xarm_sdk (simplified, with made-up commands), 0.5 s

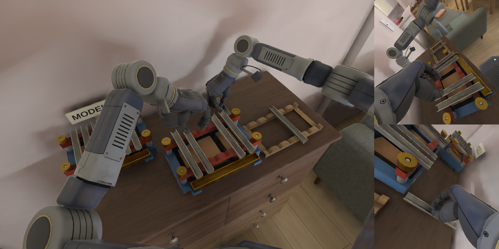R 590 -161 940, 0 -6 -100, 12 99 -6, 0, tips 15 39 124, 24 52 125, 6 52 124, -10 43 56, -22 42 51. L 451 33 1094, 0 0 -100, 11 99 0, 26, tips 15 -26 124, 24 -67 125, 7 -67 126, -10 -40 66, -21 -39 59. Base. Camera 115 224 1588, 56 -28 -78, -53 -85 -7
right.set_servo_cartesian([590.1, -161.4, 939.9, -176.8, 0.7, 173.0])
right.set_gripper_position(0)
right.move_thumb(15.1, 39.2, 123.5)
right.move_index(23.9, 52.3, 125.4)
right.move_middle(6.2, 52.2, 124.3)
right.move_ring(-10.0, 42.9, 55.8)
right.move_little(-22.0, 41.9, 50.8)
left.set_servo_cartesian([450.5, 32.5, 1094.5, -179.9, 0.0, 173.7])
left.set_gripper_position(229)
left.move_thumb(14.7, -25.9, 124.2)
left.move_index(23.8, -66.7, 125.4)
left.move_middle(6.8, -66.7, 125.5)
left.move_ring(-9.6, -40.3, 66.1)
left.move_little(-21.0, -39.5, 59.4)
base.move(0.0, 0.0, 0.0)

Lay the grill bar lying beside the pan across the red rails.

right.set_servo_cartesian([590.1, -161.2, 973.6, -176.8, 0.7, 173.0])
right.move_thumb(15.9, 50.3, 119.4)
right.move_index(22.7, 47.9, 123.3)
right.move_middle(5.2, 45.2, 121.3)
right.move_ring(-10.3, 42.5, 55.9)
right.move_little(-21.4, 41.3, 51.3)
left.set_servo_cartesian([448.8, 44.7, 1102.1, -180.0, -0.1, 177.2])
left.set_gripper_position(227)
left.move_thumb(14.6, -25.5, 124.2)
left.move_middle(6.8, -66.8, 125.5)
left.move_ring(-9.7, -40.4, 66.2)
left.move_little(-20.8, -39.7, 59.2)
base.move(0.0, 0.1, 0.0)
